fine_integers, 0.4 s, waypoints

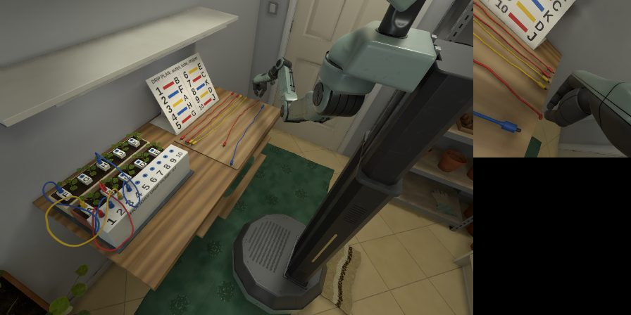R 518 -581 853, -1 -14 -99, 100 -7 0, 0, tips 19 45 149, 22 66 151, 8 52 89, -14 48 80. Base. Camera 88 675 1613, 27 -64 -72, -88 -47 9
51849,-58085,85344,22229,20732,-1608,0,1946,4467,14879,2211,6626,15056,818,5242,8944,-1363,4823,7987,0,0,0

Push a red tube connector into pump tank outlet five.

51850,-55653,85286,22044,20722,-1851,17,1998,5256,14701,2333,5708,14879,817,5241,8798,-1363,4823,7787,-8,0,-2
